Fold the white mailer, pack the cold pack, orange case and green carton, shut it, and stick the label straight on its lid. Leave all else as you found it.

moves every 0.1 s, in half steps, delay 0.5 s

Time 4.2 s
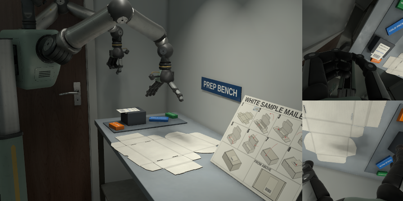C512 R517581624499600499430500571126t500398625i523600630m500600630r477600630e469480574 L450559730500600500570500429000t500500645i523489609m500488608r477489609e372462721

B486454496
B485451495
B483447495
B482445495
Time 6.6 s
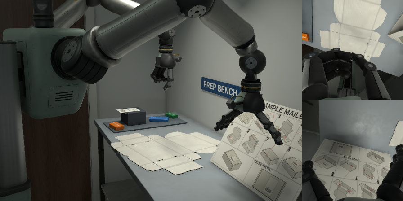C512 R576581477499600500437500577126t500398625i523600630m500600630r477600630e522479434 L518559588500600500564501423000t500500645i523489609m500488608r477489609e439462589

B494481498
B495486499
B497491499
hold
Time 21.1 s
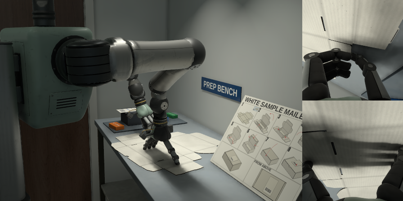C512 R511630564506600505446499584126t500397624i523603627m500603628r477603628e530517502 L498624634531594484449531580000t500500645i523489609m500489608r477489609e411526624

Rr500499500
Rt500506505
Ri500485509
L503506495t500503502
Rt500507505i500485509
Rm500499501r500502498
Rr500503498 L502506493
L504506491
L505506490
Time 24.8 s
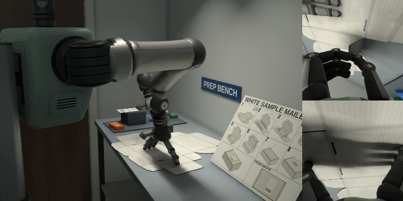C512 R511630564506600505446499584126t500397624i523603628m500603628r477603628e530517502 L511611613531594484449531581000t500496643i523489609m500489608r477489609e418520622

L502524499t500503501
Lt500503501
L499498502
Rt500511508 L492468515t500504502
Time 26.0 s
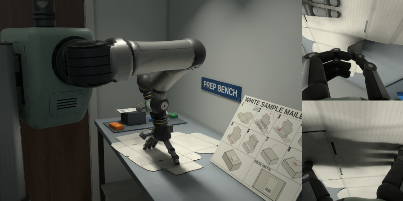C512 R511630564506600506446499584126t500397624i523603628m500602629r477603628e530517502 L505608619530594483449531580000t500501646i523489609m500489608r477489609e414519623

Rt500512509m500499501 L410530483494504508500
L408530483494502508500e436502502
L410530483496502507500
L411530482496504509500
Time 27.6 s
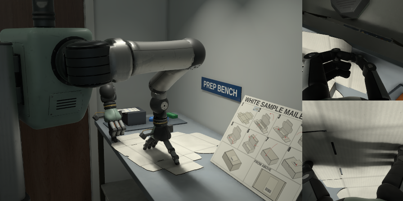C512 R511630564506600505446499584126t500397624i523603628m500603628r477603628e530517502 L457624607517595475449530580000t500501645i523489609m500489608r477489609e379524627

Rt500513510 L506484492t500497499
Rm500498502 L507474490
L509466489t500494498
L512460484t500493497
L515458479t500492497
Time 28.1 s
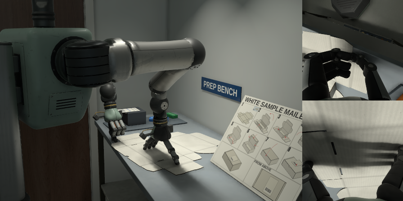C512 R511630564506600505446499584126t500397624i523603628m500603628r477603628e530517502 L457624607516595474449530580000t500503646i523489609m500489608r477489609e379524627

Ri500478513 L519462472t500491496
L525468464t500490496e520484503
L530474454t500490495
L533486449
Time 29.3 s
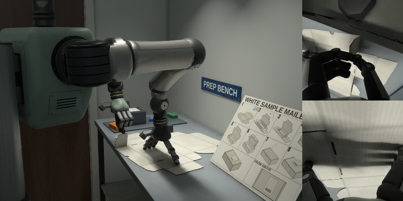C512 R511630564506600506446499584126t500397624i523603628m500603629r477603628e530517502 L469610588516595474449531580000t500493641i523489609m500489608r477489609e390519627

Rm500499500 L504534493t500505503e512514499
Rt500514511 L502522499t500505502
Rm500500499 L501510502t500506502
L499498504t500506502
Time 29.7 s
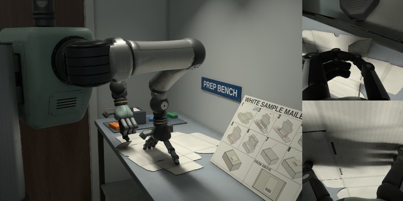C512 R511630564506600506446498584126t500397624i523602628m500601630r477603628e530517502 L473618583516595474449531580000t500495643i523489609m500489608r477489609e397523627

Rm500501499 L492468515
Rt500515511 L483438528t500505502
L470430548
Rm500501499 L465440566t500499500
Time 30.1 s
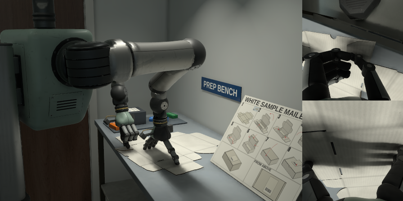C512 R511630564506600506446498584126t500397624i523602629m500601630r477603628e530518502 L473622583516595474449531580000t500498644i523489609m500489608r477489609e398525626

Rt500515511 L475474586503500503500t500497499e461478503
Ri500479513m500502499 L491510596506500505500e490490503
L500530600506500505500e510498499
Rm500501499 L504536599506500505500e518508503
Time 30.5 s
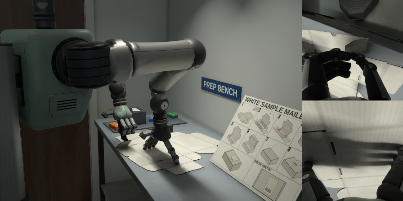C512 R511630564506600506446498584126t500397624i523602629m500601629r477603628e530518502 L469612589517595474449531580000t500503646i523489609m500489608r477489609e390520627

Rt500515511 L504536599507500504500e525508501
Rm500499500 L502538599507500504500
L501536598507500504500
Rm500499500 L503536589507500502500
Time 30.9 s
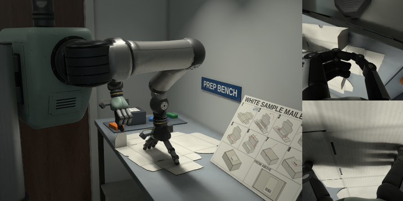C512 R511630564506600505446499584126t500397624i523603628m500604628r477603628e530517502 L465611609515596476448528581000t500501646i523489609m500489608r477489609e386518627

L504532555
L503528518502500501500
Rt500516512 L511514486
L517504472
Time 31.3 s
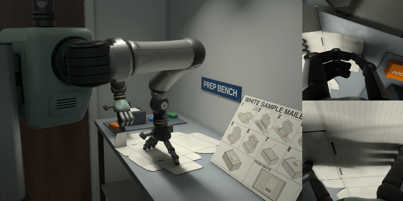C512 R511630564506600505446499584126t500397624i523603628m500603628r477603628e530517502 L466619631512597480448523582000t500501646i523489609m500489608r477489609e392520627

Ri500478514m500501499 L516504475
L510502485
L507494490t500502501
L505484490
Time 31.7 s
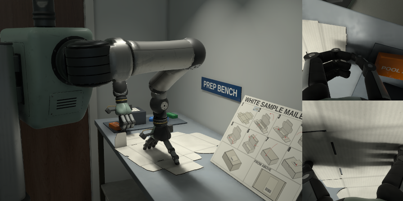C512 R511630564506600506446499584126t500397625i523603628m500602629r477603628e530517502 L467625637511598482448521583000t500499644i523489609m500489608r477489609e396522627

Ri500477514 L505474490
L505466490t500498499
L509462487t500497498
L513462482t500495498
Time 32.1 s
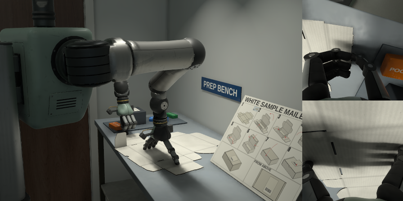C512 R511630564506600505446499584126t500397625i523603628m500603628r477603628e530517502 L468624635511598483448521583000t500502646i523489609m500489608r477489609e397522627

L517464472t500494497e504478501
L523466464
L527474457t500491496
L530482452
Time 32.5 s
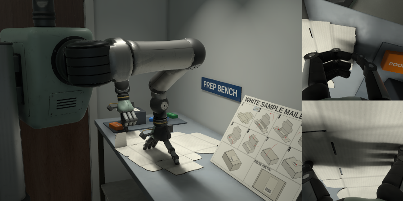C512 R511630564506600505446499584126t500397625i523603628m500603628r477603628e530517502 L469618634511598483447520583000t500504647i523489609m500489608r477489609e396519627

L534496446t500490496
Ri500476514 L534510446t500492497
L528518454t500496499
L526524459t500499500
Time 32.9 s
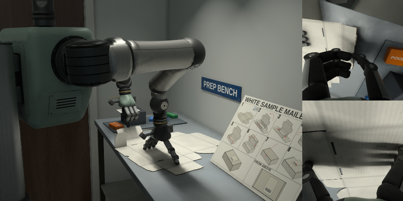C512 R511630564506600505446499584126t500397625i523603628m500603628r477603628e530517502 L472610629511598483447520582000t500506647i523489609m500489608r477489609e397515627

L520526467t500501501
Rt500516511 L516528475
L509520487t500503502
L500510500t500504503
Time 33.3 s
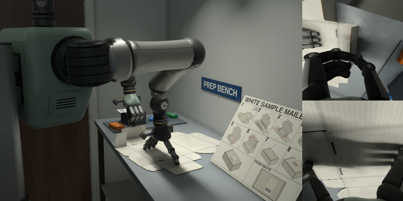C512 R511630564506600505446499584126t500397625i523603628m500603628r477603628e529517502 L480611617511598483448520583000t500493641i523489609m500489608r477489609e402516626

L487492518
R502528487 L474474539t500509505
R502516487 L466454554t500507504
R501494489 L464442556t500507503e464466504
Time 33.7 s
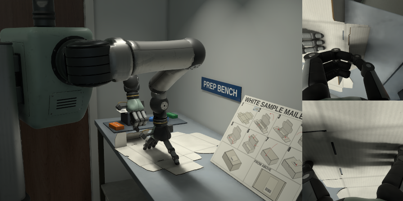C512 R511630564506600505446499584126t500398625i523603628m500603628r477603628e530517502 L482615613511598482448521583000t500492641i523489609m500489608r477489609e405519625

R499454490t500514510i500477514 L474448541
R503418489496500495500t500509506 L488460516t500501500
R527408484506502498500t500493496i500502500e518438463 L505476480507500502500
R553418476513502502500t500488492i500516491 L522486454511500503500
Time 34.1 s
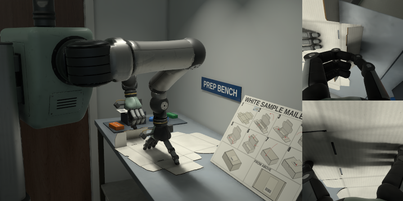C512 R511630564506600505446499584126t500399626i523602629m500602629r477603628e530517502 L477610621511598482448521583000t500498645i523489609m500489608r477489609e400516626

R577438465518500505500t500488491i500519488m500501499 L537496433514500504500e546492495
R593450462523500508500i500514490 L547502424518500503500e567476487
R597458461523500508500t500496496 L546508422518498505500e576474482
R597458461523502508500 L544508423518498503500e584482475
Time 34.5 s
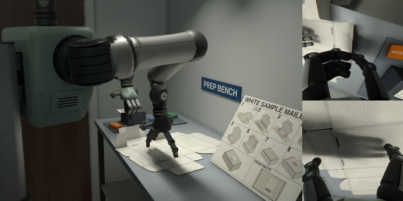C512 R514616562508600505446500584126t500410634i523582641m500602629r477603629e532507498 L475601626511598484448519583000t500501646i523489609m500489608r477489609e396512627

R594456464523502508500 L542506423518500503500e587480470
R586462467523500506500 L537506427516500504500e587476464
R554476478516500504500 L522504454509500502500e559484472
R520492490 L508500483e522496489
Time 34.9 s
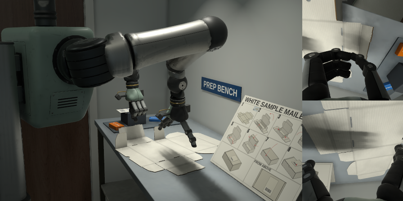C512 R533604555503598520447484583126t500399626i523601630m500601629r477603629e543501474 L483602611508600496447508584000t500501645i523489609m500489608r477489609e408508624

L498500501
hold
L496500501500500500500
hold
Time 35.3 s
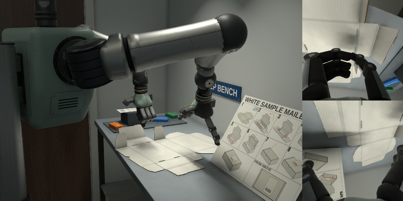C512 R550597549498594535449469580126t500398625i523602629m500601629r477603629e547502453 L491603597505600507446497584000t500501645i523489609m500489608r477489609e424503618

hold
hold
hold
hold
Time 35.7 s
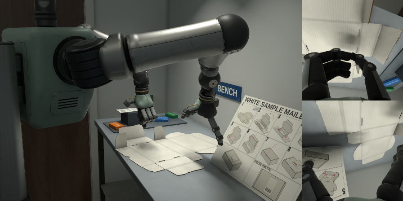C512 R550596549499594535449469580126t500398625i523602629m500601629r477603629e547502453 L491603598505600507446497584000t500501645i523489609m500489608r477489609e424503618

Lm500500501
Lt500515504i500494512m500494512r500494512
Lt500550505i500467531m500467531r500467531
Lt500580493i500432529m500435530r500432529
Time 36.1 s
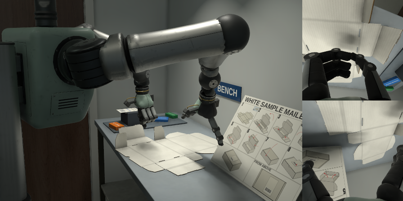C512 R550596549499594535449469580126t500398625i523602629m500601629r477603629e547502453 L492603597505600507446497584000t500501645i523489609m500489608r477489609e425503618

Lt500582481i500422509m500423511r500422509
Li500443492m500442492r500443492
Lt500533481m500471487
Lt500519486i500488492m500487491r500488492
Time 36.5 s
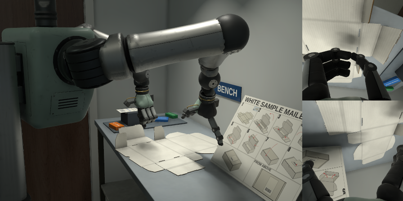C512 R550596549499594535449469580126t500398625i523602629m500601629r477603629e547502453 L491603597505600507446497584016t500514649i523481624m500481623r477481624e424503618

hold
Lt500507494i500496497r500496497
Rt500500501m500501500r500499501
Rt500518515i500489509m500490509r500490508
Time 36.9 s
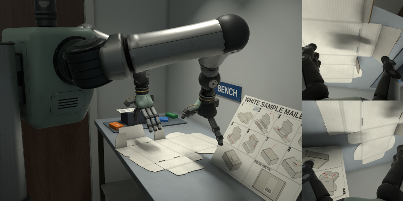C512 R550597549499594535449469580126t500398625i523602629m500601629r477603629e547502453 L491603597505600507446497584126t500591634i523404633m500404634r477404633e424503618

Rt500550528i500459524m500459524r500460524
Rt500583527i500434527m500433527r500433527
Rt500605508i500427518m500426518r500425519
Rt500604481i500440506m500440505r500439506
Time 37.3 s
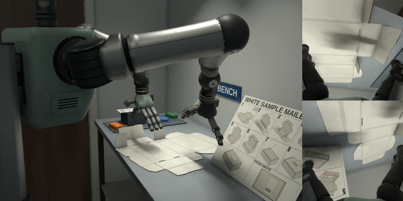C512 R550597549499594535449469580126t500398625i523602629m500602629r477603629e547502453 L491603597505600507446497584126t500602626i523398629m500397629r477398629e424503618

Rt500572476m500464499
Ri500490499m500490499r500487498
Rt500520487i500493496m500486496r500494496
Rt500504496i500493485m500480484r500494485
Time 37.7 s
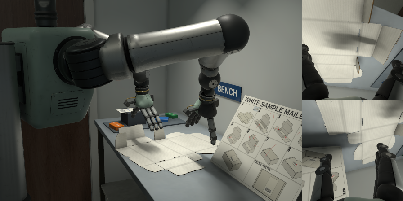C512 R550597549499594535449469580063t500465656i523545656m500545656r477545657e547502453 L491603597505600507446497584126t500602625i523398629m500397629r477398629e424503618

Rt500489500i500495467m500479466r500497467
Rt500480501i500500459m500482456r500501459
Rt500483501i500507468m500486461r500507469
Rt500488501i500508484m500489471r500508485
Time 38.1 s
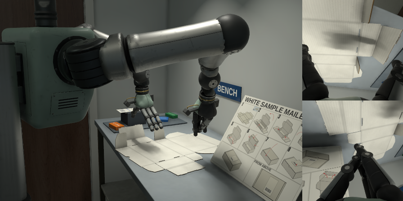C512 R550597549499594535449469580000t500519644i523510654m500528657r477509654e547502453 L491603597505600507446497584126t500602625i523398629m500397629r477398629e424503618

Rt500493500m500501490
Rt500495500i500503498m500501497r500503498
R499504498t500498499m500499499 L498504499
R501530498m500499499 L502534493
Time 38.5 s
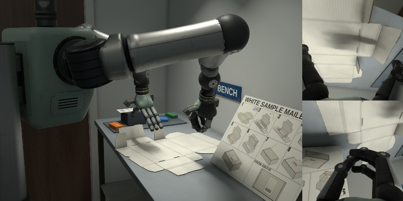C512 R550597549499594535449469580000t500505644i523505614m500513619r477505614e547502453 L491603597505600507446497584126t500602625i523398629m500397629r477398629e424503618

R504560499498498501500t500500501 L505566488500498500500
R506576500t500500501 L508582483
R504574501500498500500m500499500 L508582485499498498500
R502564499t500501501e503534516 L504574486501498498500
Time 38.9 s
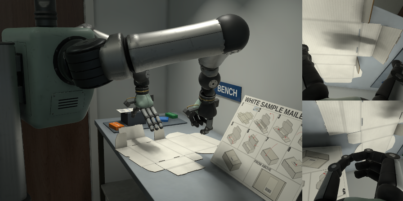C512 R550597549499594535449469580000t500500644i523510608m500513609r477511608e547502453 L491603597505600507446497584126t500602625i523398629m500397629r477398629e425503618

R499552498e501528516 L501560489501498498500
R498536499e500522515 L500542492
R498524501 L497528497
R498518501500498500500 L496526499m500501500
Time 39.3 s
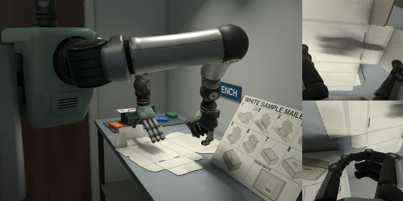C512 R552614549497594534448469580000t500499645i523511608m500512609r477511608e548510456 L494622594505600507445497584126t500602625i523398629m500397629r477398629e430513616

R498520501 L496530499i500503502
R501520502 L496528499i500504503m500503502
R499522502 Li500505504m500503502
R495514510 Lt500499501
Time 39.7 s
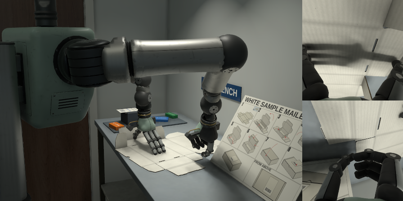C512 R552621549498594535448469580000t500500645i523511608m500512609r477511608e548514459 L494629593507600505445500583126t500602625i523395626m500396627r477397628e432519616

R490506517 Li500505504
R490502517t500499500 Li500506504
R495500510 Lt500498501r500501500
Li500506504m500503501
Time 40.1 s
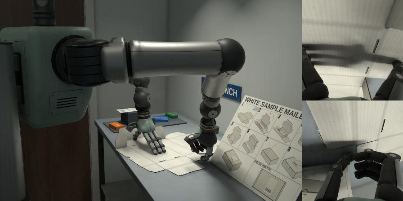C512 R551625549497594535447469579000t500500645i523511608m500512609r477511608e548517460 L494629593508600504445501583126t500603624i523395626m500397628r477397628e431520616

R499500502 Lt500498502m500503502
R499500502 Lt500498502i500506504m500502501r500499499
Rt500499500 Lt500497502i500506504r500498498
Lr500497498
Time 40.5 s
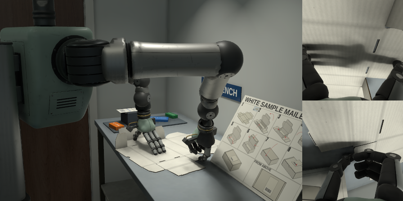C512 R550626552498594534447470579000t500501645i523511608m500512609r477511608e547518463 L494629593508600504445501583126t500604624i523396627m500397628r477398629e431520616

hold
Rt500499501 Lt500496503i500507505
R497500505
R496500507 Lr500501501
hold
Rt500501500 Lt500495503m500501500
hold
Li500508505
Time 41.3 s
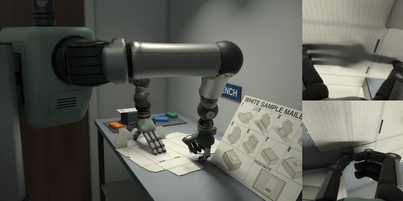C512 R549625552498594534447470579000t500499645i523511608m500512609r477511608e547518463 L494629593508600504445501583126t500604624i523397628m500398629r477396628e431520616

hold
Rt500502499 Lt500495503i500508506
Li500508506
R496502507t500503499 Lm500501500
R493500510 Li500509506m500501500
R493492512 Lm500501500
R493482512t500504499 Lt500496504i500510507m500501500
R493472512t500506498 Lm500500499
R491464513t500508496e499476502 Lt500495504m500500499
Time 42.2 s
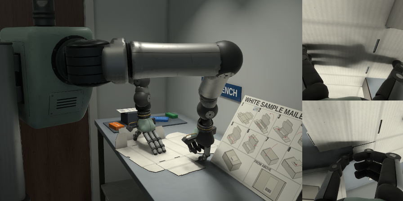C512 R549625552498594534447470579000t500499645i523511608m500512609r477511608e547518463 L494629593508600504445501583126t500603624i523396627m500398629r477397629e431520616

R489460518 Lm500499500
R484460523t500509496 Lm500499499
R480462531t500510495 Li500510507
R475468536t500511495 Lt500494504
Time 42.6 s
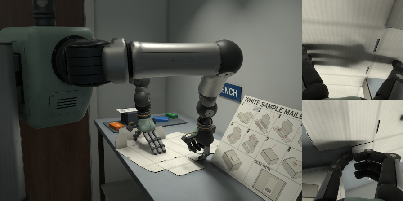C512 R549622553498594534447470579000t500495648i523511608m500512609r477511608e547517463 L495629593508600504445501583126t500603624i523397628m500398629r477397629e431520616

R469476544t500510495
R470482546 Li500511507
R472492546t500502498
R472500546e485500548 Lt500494504
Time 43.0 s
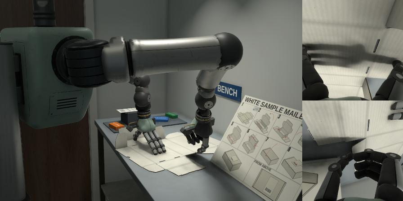C512 R547615555498594534447470579000t500497647i523511608m500512609r477511608e547511465 L494629593508600504445501583126t500603624i523397628m500397628r477397629e431520616

R471510544t500500499
R474518539t500496503 Li500512508
R478530533t500494503
R483538528t500494503 Lt500494505
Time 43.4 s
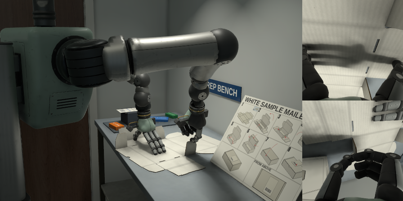C512 R541610565497594534447469579000t500506642i523511608m500512609r477511608e545510473 L494629593508600504445501583126t500603624i523397628m500397628r477397629e431520616

R487542520
R493542512
R497534505 Lt500494505i500513508
R500524500 Lm500501500
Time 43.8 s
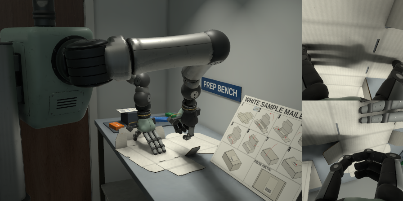C512 R535612573497594534447470579000t500505643i523511608m500512609r477511608e541513482 L494629593508600504445501583126t500603624i523397628m500397628r477397629e431520616

R502510499
R505496496
R513466486e508470483 L492530502
R519438472 Lt500493506
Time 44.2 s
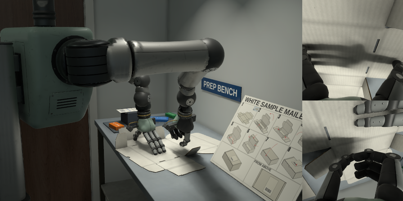C512 R533622577497594534447470579000t500500644i523511608m500512609r477511608e540519486 L494629593508600504445501583126t500603624i523397628m500397628r477397629e431520616

R528430452 Li500512508m500499499
R529442435
R505472424497500503500 Lt500492506m500498499
R475504420496498507500
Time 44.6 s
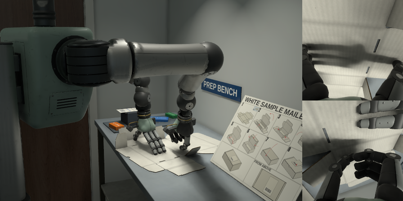C512 R534620576498594535447469579000t500500645i523511608m500512609r477511608e541517484 L495629593508600503445502583126t500603624i523398628m500399629r477397629e431520616

R454524420494496508500e514504442
R448530421494496508500e509506454 Lt500492506m500501500
R446530422494498508500e509510452
R448532421494498508500e508516450
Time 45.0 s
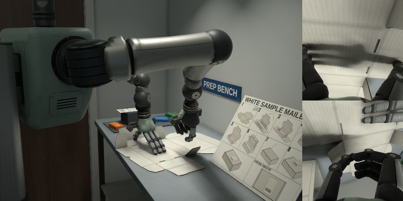C512 R538609565498594535447469579000t500500645i523511608m500512609r477511608e545509470 L495629593508600503445502583126t500604624i523398628m500398629r477397629e431521616

R448532421494496508500e506518450 Li500513509m500501500
R446532422494496508500e504518455 Lt500492506e519510488
R447532424494498508500e502520458 Li500514509
R453528432495498506500e501516462
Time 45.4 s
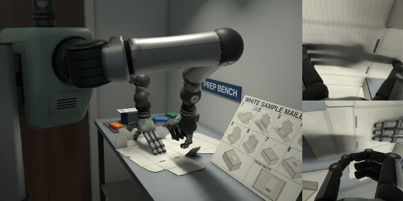C512 R528613547492595531447469579000t500500645i523511608m500512609r477511608e548511458 L494629593508600504445501583126t500603624i523397628m500397628r477397629e431520616

R470528461497498503500
R486526489
R487516514 Lt500491507m500499499
R485506527
